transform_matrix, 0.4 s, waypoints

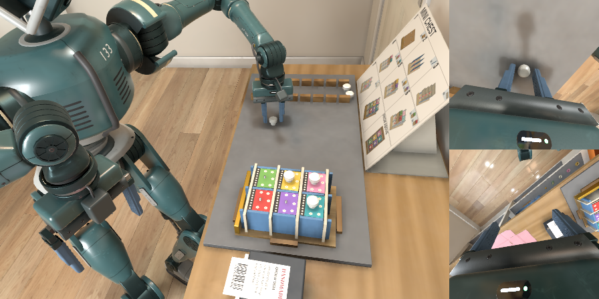R 373 -195 257, 0 0 -100, 0 100 0, 110. L 298 412 36, 0 -1 -100, -82 -58 0, 36. Base. Camera 749 -303 706, -50 54 -68, 79 60 -11
right matrix: -1.000 0.000 0.000 0.373 0.000 1.000 0.000 -0.195 0.000 0.000 -1.000 0.257; gripper: 0.110
left matrix: 0.575 -0.818 0.004 0.298 -0.818 -0.575 -0.007 0.412 0.008 0.001 -1.000 0.036; gripper: 0.036
base: 0.000 0.000 0.000

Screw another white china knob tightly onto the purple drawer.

left matrix: 0.575 -0.818 0.005 0.298 -0.818 -0.575 -0.007 0.412 0.009 0.000 -1.000 0.032
